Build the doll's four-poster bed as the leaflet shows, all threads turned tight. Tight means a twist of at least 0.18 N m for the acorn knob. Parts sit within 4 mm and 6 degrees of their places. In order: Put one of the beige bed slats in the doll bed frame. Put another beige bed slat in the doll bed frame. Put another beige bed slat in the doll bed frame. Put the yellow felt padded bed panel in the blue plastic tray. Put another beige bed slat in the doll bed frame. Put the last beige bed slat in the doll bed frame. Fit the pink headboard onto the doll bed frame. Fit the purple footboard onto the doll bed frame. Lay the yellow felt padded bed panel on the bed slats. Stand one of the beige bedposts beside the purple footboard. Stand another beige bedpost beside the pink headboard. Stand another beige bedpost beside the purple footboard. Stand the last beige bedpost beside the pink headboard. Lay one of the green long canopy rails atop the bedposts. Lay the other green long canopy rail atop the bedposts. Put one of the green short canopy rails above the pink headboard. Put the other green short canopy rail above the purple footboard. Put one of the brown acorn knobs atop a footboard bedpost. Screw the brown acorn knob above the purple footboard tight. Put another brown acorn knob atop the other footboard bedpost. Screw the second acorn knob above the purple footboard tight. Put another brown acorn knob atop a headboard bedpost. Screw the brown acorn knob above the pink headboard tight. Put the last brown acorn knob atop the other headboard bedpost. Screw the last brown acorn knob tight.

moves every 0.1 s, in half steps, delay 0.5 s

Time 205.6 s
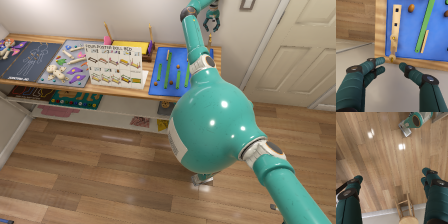C560 R617741248500600500532500595126t500425646i512574647m488574647e583621220 L568700541505600500401505509030t500524645i512477646m488477646e521639481

L500564500
L500554500
L500532500
L500510500
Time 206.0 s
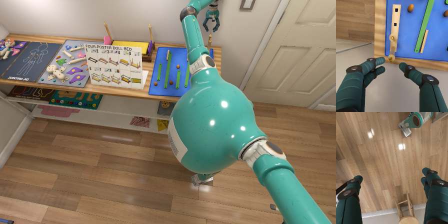C560 R617741248500600500532500595126t500425646i512574647m488574647e583621220 L567702541505600500401505509030t500524645i512477646m488477646e521639481

hold
hold
Lt500492500i500507500m500507500
Lt500497500i500501500m500501500
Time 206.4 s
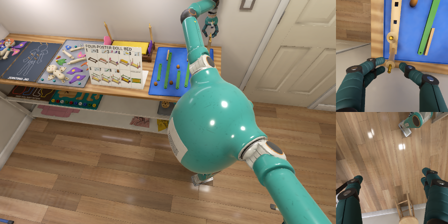C560 R617741248500600500532500595126t500425646i512574647m488574647e583621220 L567713542505600499401505510030t500524645i512477646m488477646e522642482

Lt500489497i500508498m500508498
Lt500496500i500504500m500504500
Li500503501
Lt500501501i500502501m500502501
Lt500503501i500504501m500503501
